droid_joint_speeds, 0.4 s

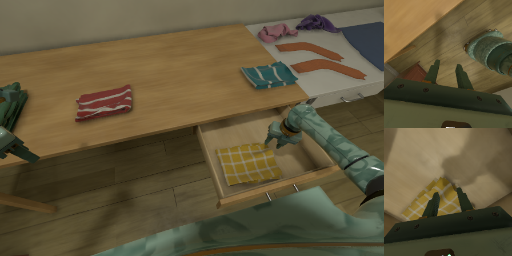R joints 6 44 -8 84 75 -92 64, 375 -454 742, 5 6 -100, -58 -81 -7, 42. L joints 80 69 -81 112 116 -106 31, 419 351 992, 0 1 -100, -71 -71 0, 39. Torso joints 370. Base. Head -15 56. Camera 123 -19 1395, 54 -14 -83, -26 -97 0

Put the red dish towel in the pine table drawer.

[0.07, 0.16, -0.07, 0.30, 0.24, -0.33, 0.10, 0.58, 0.00, 0.00, 0.00, 0.00, 0.00, 0.00, 0.00, 0.64, 0.000, 0.000, 0.000, 0.000, 0.00, 0.00]
